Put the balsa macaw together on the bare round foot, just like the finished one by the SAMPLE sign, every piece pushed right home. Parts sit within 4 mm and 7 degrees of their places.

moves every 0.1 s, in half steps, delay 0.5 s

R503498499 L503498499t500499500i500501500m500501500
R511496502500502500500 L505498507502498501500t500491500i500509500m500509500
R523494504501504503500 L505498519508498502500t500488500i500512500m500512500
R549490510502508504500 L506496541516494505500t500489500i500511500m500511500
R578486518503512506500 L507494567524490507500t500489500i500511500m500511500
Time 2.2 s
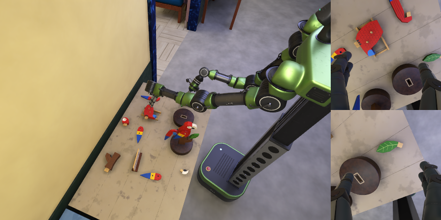C555 R564806502487599500572509569126t500425646i512574647m488574647e665750484 L501794480495599510582498558126t500575645i512426647m488426647e563721422

R603480521503518506500 L508490586529484510500t500489500i500511500m500511500
R620476524505520507500 L508486597535482511500t500489500i500511500m500511500
R630474528505522507500 L508482597536480510500t500489500i500511500m500511500
R633474527505522507500 L506478596539478509500t500489500i500511500m500511500
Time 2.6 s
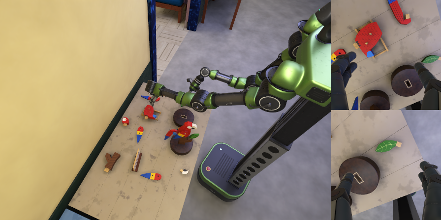C555 R565805502487599500573509568126t500425646i512574647m488574647e666751484 L501794482494599513581497558112t500565646i512436647m488436647e564721422

R630474528505524507500 L504476593537476508500t500499500i500501500m500501500
R625474524505522507500 L504474588538474506500t500490499i500508499m500508499
R606478521506520506500 L503472583536472505500t500496500i500504500m500504500
R580484514504514505500 L502470575536470502500t500496500i500504500m500504500
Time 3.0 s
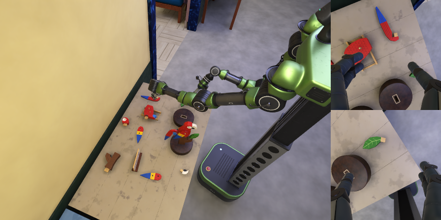C555 R582802506483598504579511561126t500425646i512574647m488574647e682755479 L501793497487595529576491564085t500552646i512449647m488449647e566722424

R549490508 L502470571534470501500t500487498i500511499m500511499
R523496504500504500500 L502470564532468500500t500500499i500501500m500501500
R509498501 L501472558531468499500t500503500
L498474550530466497500
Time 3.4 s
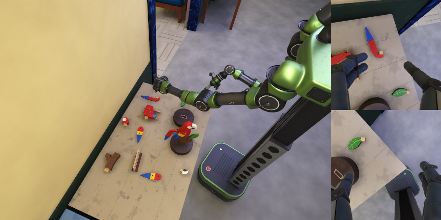C555 R604797511478597509586514550126t500425646i512574647m488574647e701755469 L502789514479586546567479571067t500542646i512458647m488458647e570725426

L501476542529466494500
L501480533527464493500
L503484527524464491500
L504490521522462490500
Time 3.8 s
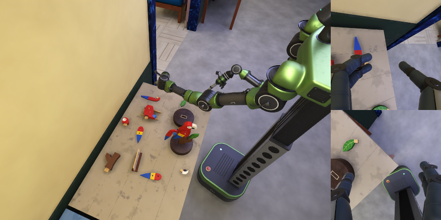C555 R613796513477597511588515546126t500425646i512574647m488574647e709754462 L501784526469576557553465577056t500536645i512464646m488464646e574727428

L504494516519462488500
L506500510518462485500
L508506502515462483500
L511512497513462482500
